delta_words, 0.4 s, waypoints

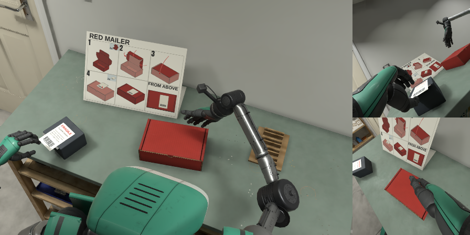R 74 1087 802, -53 69 -49, -13 51 85, 29, tips 60 101 76, 26 141 100, 5 149 108, -17 142 100, -39 119 89. L -486 1173 793, 56 62 54, -44 78 -44, 32, tips 15 -23 125, 21 -71 125, 4 -71 125, -12 -71 122, -28 -73 110. Base. Camera 1280, 2 78 63, 100 -3 0

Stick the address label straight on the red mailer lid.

R right 0t497503499i500502497m500504495r500503497l500503498 L right 5 down 8 away 11 tipaway 0 open 1t500500500m500500500r500500500l500500500
